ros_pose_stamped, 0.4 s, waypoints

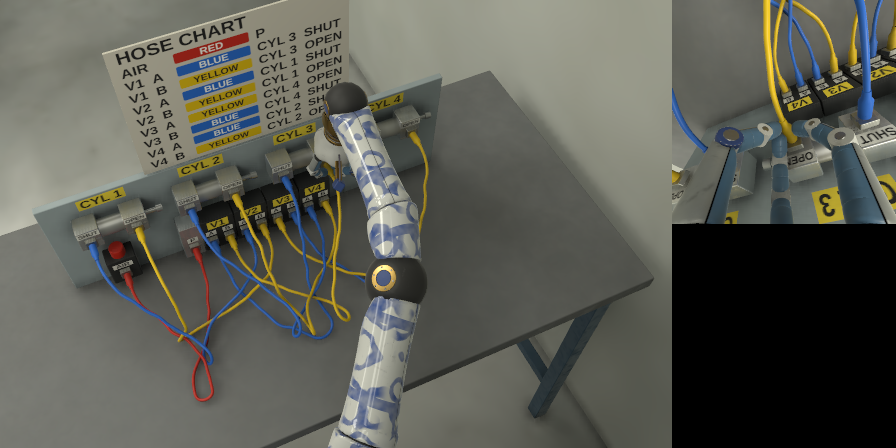R 441 -534 199, 21 -13 -97, 97 10 20, 10, tips 0 -12 145, 14 11 146, -9 -1 142. Base. Camera -108 249 1387, 32 -47 -82, -83 -56 -1
pose: {position: {x: 0.4413, y: -0.5341, z: 0.1990}, orientation: {x: 0.669, y: 0.733, z: 0.024, w: 0.124}}
gripper: {position: 0.0095}
thumb: {thumb_x: 0.0000, thumb_y: -0.0120, thumb_z: 0.1450}
index: {index_x: 0.0139, index_y: 0.0107, index_z: 0.1456}
middle: {middle_x: -0.0087, middle_y: -0.0014, middle_z: 0.1421}
base: {forward: 0.0000, left: 0.0000, turn_left: 0.000}

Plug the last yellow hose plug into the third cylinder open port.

pose: {position: {x: 0.4321, y: -0.5285, z: 0.2159}, orientation: {x: 0.669, y: 0.733, z: 0.024, w: 0.124}}
gripper: {position: 0.0323}
thumb: {thumb_x: 0.0000, thumb_y: -0.0242, thumb_z: 0.1465}
index: {index_x: 0.0229, index_y: 0.0139, index_z: 0.1465}
middle: {middle_x: -0.0207, middle_y: 0.0099, middle_z: 0.1457}
